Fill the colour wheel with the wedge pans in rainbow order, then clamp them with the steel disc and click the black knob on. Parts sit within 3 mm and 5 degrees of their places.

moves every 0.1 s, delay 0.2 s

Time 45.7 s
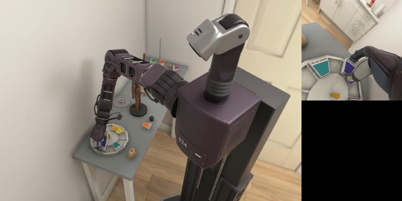C543 R442748430500600500466500406037t513514605i519563606m505563605r492536547l482535543e468641455

R500500499500499500500
R500501498
R500504498500499500500
R500507498500499500500
R501510499
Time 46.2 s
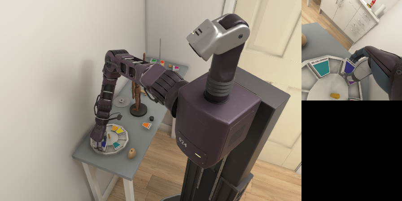C543 R442749430501600500468500405037t513514605i519563606m505563605r492536547l482535543e469642455

R501510499
R501508499
hold
R501501499
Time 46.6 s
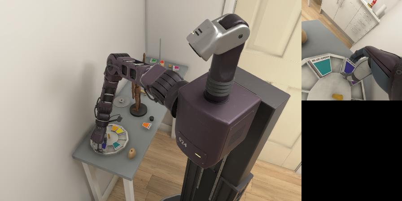C543 R442752430501600500468500405037t513514605i519563606m505563605r492536547l482535543e470647455

R501500499
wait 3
Rt500510499i500495499m500496499
Rt500501500i500499500m500499500
Rt500498500i500502500m500502500
Rt500496500i500504500m500504500
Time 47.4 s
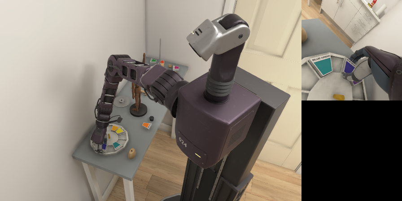C543 R442753430501600500468500405038t513513605i520564606m505564605r492536547l482535543e470647455

Rt500495500i500507500m500507500r500500501l500500501
Rr500499505l500499503
Rt500498500i500503500m500503500r500499504
Rl501499504
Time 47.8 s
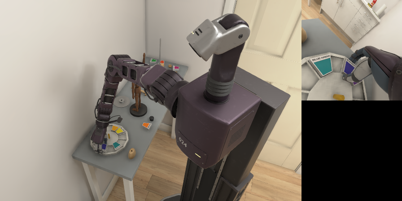C543 R442753430501600500468500405048t512509605i520569606m505569606r492535547l482535544e470647455

Rt500501500r500498503l501499503
R500499499l500499503
R500496499r500499503l500499502
R501491499500502500500
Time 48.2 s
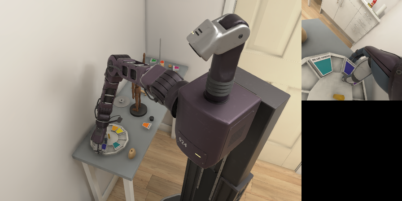C543 R442753430501600500468500405050t512508605i520571606m505571606r492533552l482533548e470647455

R503485500500506500500l500500501
R506481502500510499500r500501501
R511480505499514498500t500498500i500502500m500502500
R516483509499517498500
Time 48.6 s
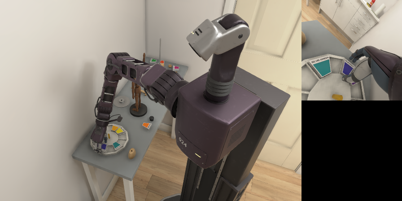C543 R443749430501600499464500407050t512508605i520571606m505571606r492533554l482532550e469641455

R520487514499520498500
R525491519499523498500
R529494522500526499500
R533497525501529500500
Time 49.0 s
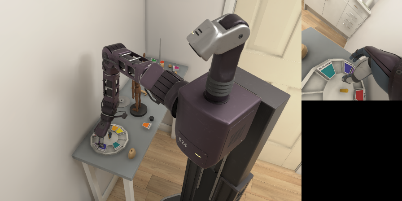C543 R449743434503600498443500418053t512507605i520572606m505572606r492534555l482533550e466634454

R535499526502530501500
R538500528503532501500
R539501528504532501500
R540502528504532501500
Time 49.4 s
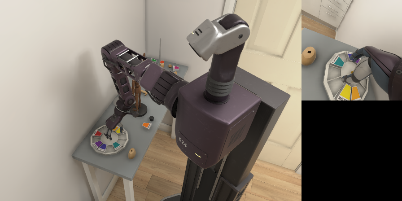C543 R461742444502600497417500445053t512507605i520572606m505572606r492534555l482533550e468634456

R540503527505532501500
R539504525506531500500
R537504523507530500500
R535504521508528500500
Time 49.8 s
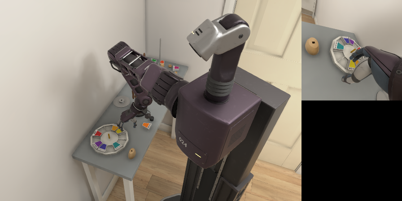C543 R476743455501600502401501484053t512507605i520572606m505572606r492534555l482533550e474639460

R532504519508525500500
R528504516508521499500
R522504512507517499500
R516504508506513499500
